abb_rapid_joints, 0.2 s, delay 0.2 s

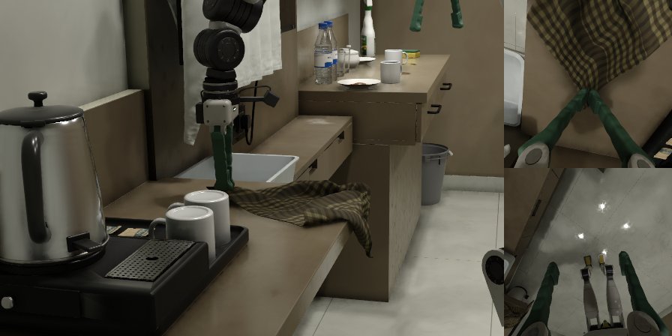R joints 160 -2 -109 94 -67 35 -172, 512 23 1010, 0 0 -100, 0 -100 0, 124. L joints 39 118 -76 96 -19 23 142, 177 807 784, 0 0 -100, -80 60 0, 1. Torso joints 336. Camera -1189 1466 1182, 86 -45 -24, -47 -88 -3
T_ROB_R: MoveAbsJ [160.4,-2.4,-109.1,94.0,-66.5,34.6,-172.5], vmax, fine, tool0;
T_ROB_R: g_MoveTo 124.0;
T_ROB_L: MoveAbsJ [39.2,118.2,-76.0,95.6,-18.9,22.9,142.1], vmax, fine, tool0;
T_ROB_L: g_MoveTo 1.2;
Set_torso [336.3];

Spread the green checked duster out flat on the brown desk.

T_ROB_L: MoveAbsJ [39.4,118.3,-76.5,95.3,-18.7,23.2,142.4], vmax, fine, tool0;
T_ROB_L: g_MoveTo 3.7;
